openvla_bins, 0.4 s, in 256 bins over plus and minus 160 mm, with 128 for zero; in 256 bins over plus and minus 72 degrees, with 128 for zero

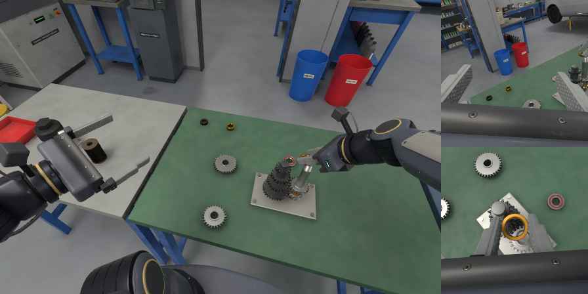R 242 28 600, -39 16 91, 78 -47 41, 35. L -189 -15 422, 66 -51 54, 70 69 -20, 110. Base. Camera 700, 0 -66 -75

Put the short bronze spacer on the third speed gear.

139 130 127 128 128 129 0 128 128 128 128 128 128 255 128 128 128
